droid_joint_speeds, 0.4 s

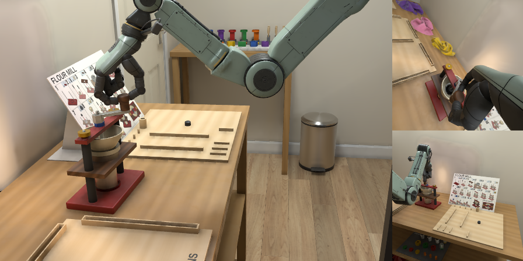R joints -50 36 96 8 -106 -13, 445 506 243, -7 -15 -99, 39 91 -17, 12, tips 23 34 128, 23 77 131, 8 53 76, -13 51 68. Torso joints 741. Base. Camera -524 1048 582, 73 -58 -36, -63 -77 -3

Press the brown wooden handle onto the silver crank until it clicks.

[0.02, -0.10, 0.13, 0.04, 0.09, -0.01, 1.00, 0.000, -0.002, 0.003, 0.002, 0.000, -0.003, 0.000, 0.004, -0.002, 0.000, 0.002, -0.002, 0.000, 0.000, 0.000, 0.000]
